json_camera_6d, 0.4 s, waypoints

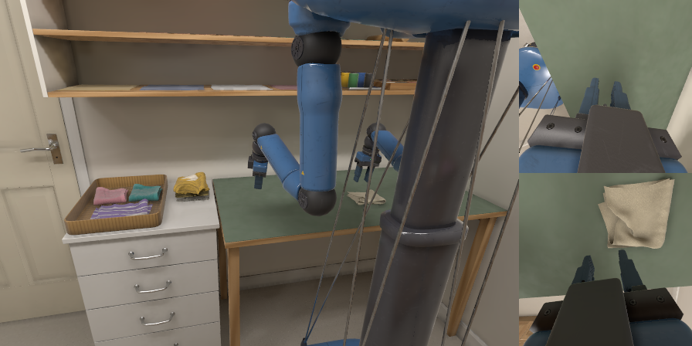R 461 26 1324, -13 89 44, 97 3 23, 43. L -4 39 1129, -9 76 65, 9 -64 76, 23. Base. Camera 620, 2 -93 -36
{"right": {"position": [0.461, 0.026, 1.324], "rotation": [-0.190, -0.452, 0.871, 0.974, 0.026, 0.226], "gripper": 0.043}, "left": {"position": [-0.004, 0.039, 1.129], "rotation": [-0.992, -0.123, 0.012, 0.089, -0.644, 0.760], "gripper": 0.023}, "base": [0.000, 0.000, 0.000]}

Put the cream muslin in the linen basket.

{"right": {"position": [0.460, 0.026, 1.324], "rotation": [-0.190, -0.452, 0.871, 0.974, 0.026, 0.226], "gripper": 0.043}, "left": {"position": [-0.004, 0.039, 1.129], "rotation": [-0.992, -0.122, 0.013, 0.089, -0.644, 0.760], "gripper": 0.023}, "base": [0.012, -0.085, -0.002]}
